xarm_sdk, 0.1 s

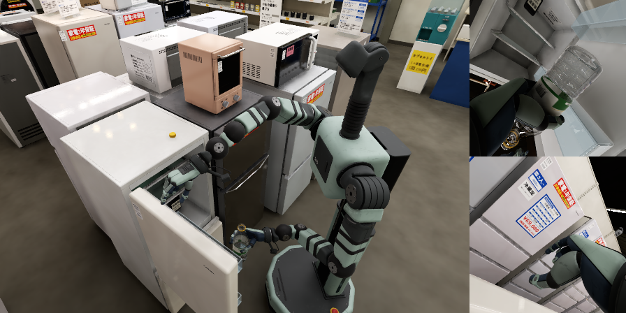R 660 192 1271, 42 27 -87, 74 44 50, 33, tips 13 8 105, 13 71 106, 6 37 62, -9 34 55. L 460 129 894, 77 64 0, -64 77 1, 46, tips 13 -14 104, 18 -77 106, 3 -68 105, -10 -70 102. Camera 530 738 1870, -7 -77 -63, -99 10 0
right.set_servo_cartesian([660.4, 192.4, 1271.4, 150.1, -0.6, 121.1])
right.set_gripper_position(350)
right.move_thumb(12.6, 8.0, 104.6)
right.move_index(13.1, 70.9, 105.6)
right.move_middle(5.6, 36.7, 61.8)
right.move_ring(-8.8, 33.9, 55.5)
left.set_servo_cartesian([459.7, 128.7, 893.8, 63.9, 89.5, 103.9])
left.set_gripper_position(483)
left.move_thumb(12.8, -14.0, 104.3)
left.move_index(17.6, -77.2, 106.0)
left.move_middle(3.3, -67.7, 105.4)
left.move_ring(-10.2, -69.9, 102.2)

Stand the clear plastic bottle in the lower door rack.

right.set_servo_cartesian([657.3, 224.6, 1276.7, 148.0, -0.1, 124.1])
right.move_thumb(12.7, 8.3, 104.5)
right.move_index(13.1, 71.1, 105.7)
right.move_middle(5.6, 36.7, 61.9)
right.move_ring(-8.8, 33.9, 55.6)
left.set_servo_cartesian([457.9, 135.4, 889.0, 74.4, 89.6, 115.9])
left.set_gripper_position(326)
left.move_thumb(12.1, -27.7, 102.9)
left.move_index(17.4, -73.4, 106.5)
left.move_middle(3.5, -59.8, 103.2)
left.move_ring(-9.8, -67.1, 102.2)
